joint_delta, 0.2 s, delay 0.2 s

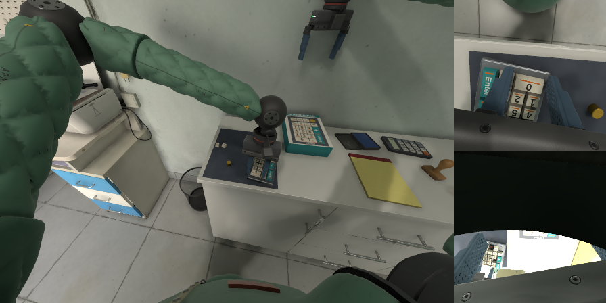R joints 131 57 -114 98 -68 98 -142, 741 -407 326, 0 0 -100, 0 -100 0, 110. L joints 109 10 -106 121 -67 73 77, 452 -146 49, -19 9 -98, 43 90 0, 40. Torso joints 463. Camera 143 -13 465, 71 -7 -70, -11 -99 0

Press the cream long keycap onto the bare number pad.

L501501502500502502499498
